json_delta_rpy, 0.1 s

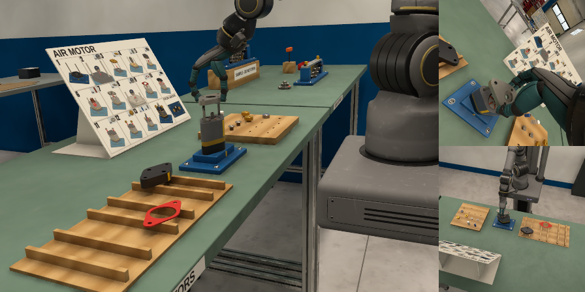R 454 -27 145, 0 -4 -100, 100 3 0, 46, tips 13 9 105, 18 67 105, 4 68 106. Base. Camera 50 783 306, 41 -86 -29, -91 -42 -5

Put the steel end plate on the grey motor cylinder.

{"arm": {"position": {"x": 0.4, "y": -0.2, "z": -4.7}, "grip": 0.39}}
